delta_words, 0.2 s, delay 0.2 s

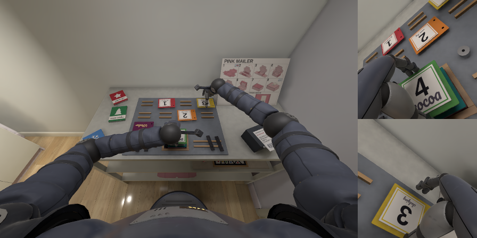R 183 564 607, 0 100 1, 0 -1 100, 96, tips 15 -9 124, 24 102 125, 6 102 125, -10 40 66, -21 39 60. L -13 544 316, 0 100 1, 0 1 -100, 86, tips 15 4 125, 23 -97 126, 6 -97 125, -10 -43 56, -22 -42 51. Base. Head 0 52. Camera 616, 0 79 61, 100 0 0

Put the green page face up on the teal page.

R right 0 close 1t500501500i500500500m500499500r500500499l500500500 L down 6 tipaway 0 close 15t500491501i500505501m500504501r500501500l501500500 B500500500 E500499
